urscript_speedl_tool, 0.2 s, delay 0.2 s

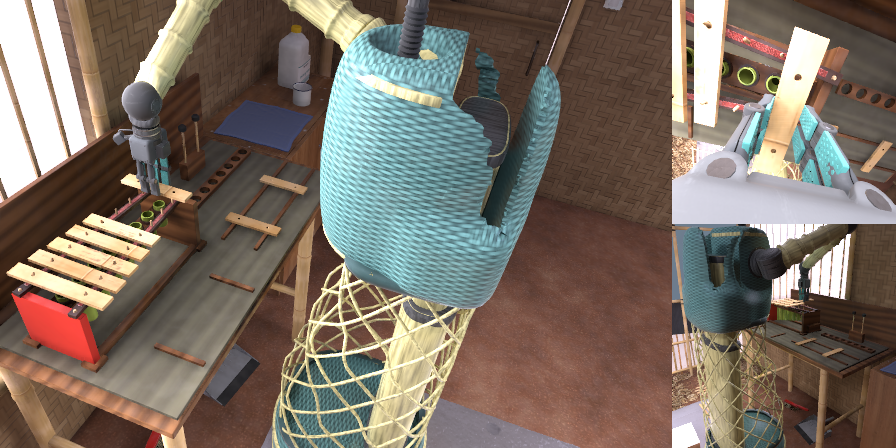R -387 815 1090, 1 100 1, 33 -1 94, 35. Base. Camera 1084, 6 64 77, 99 -10 0

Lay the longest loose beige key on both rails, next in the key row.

speedl(in_tool([0.033, -0.109, 0.067, 0.00, 0.00, 0.00]), a=5)
rq_move(192)
set_base([0.000, 0.000, 0.00])
